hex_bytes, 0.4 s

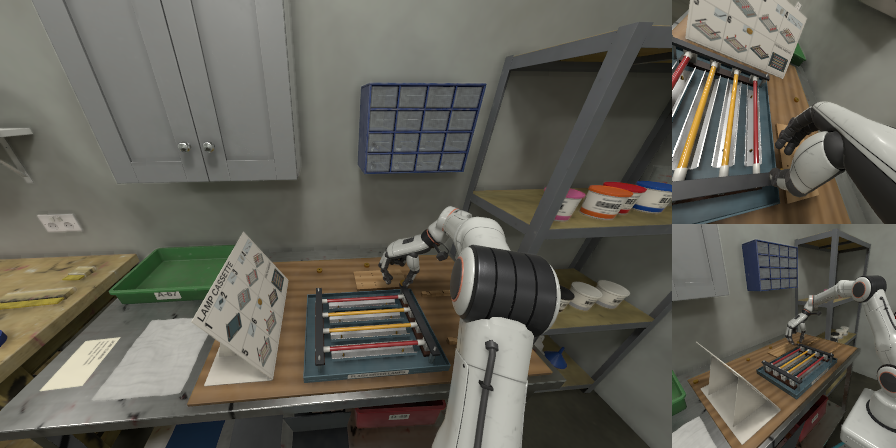R 226 567 638, 0 100 0, -90 0 44, 37, tips 21 36 177, 34 94 178, 9 94 178, -14 56 91, -30 56 84. Base. Head -5 28. Camera 681, 0 46 89, 100 0 0

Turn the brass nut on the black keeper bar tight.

6BB8CC80D800800800C3F7FF81A7FC80080080080080080080680D81F80C7FE811800800800800800
